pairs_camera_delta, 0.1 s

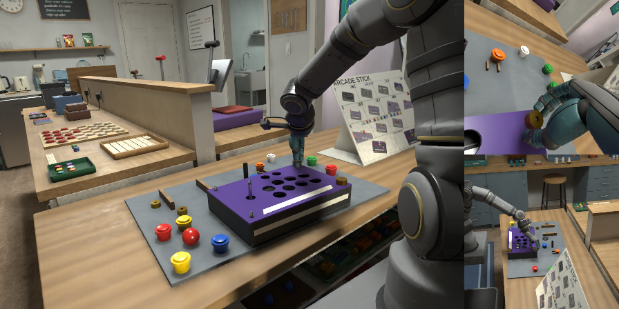R 175 18 796, 7 95 31, 30 -32 90, 29, tips 13 18 105, 20 60 105, 5 60 105. Base. Camera 358, -6 -95 -31

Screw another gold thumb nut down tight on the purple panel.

position x=+0 y=+0 z=+1 rotation rx=-1.4 ry=-22.3 rz=-7.0 grip=-1 thumb thumb_x=+0 thumb_y=+0 thumb_z=+0 index index_x=+0 index_y=-1 index_z=+0 middle middle_x=+0 middle_y=+0 middle_z=+0 | base forward=+0 left=+0 turn_left=+0.0
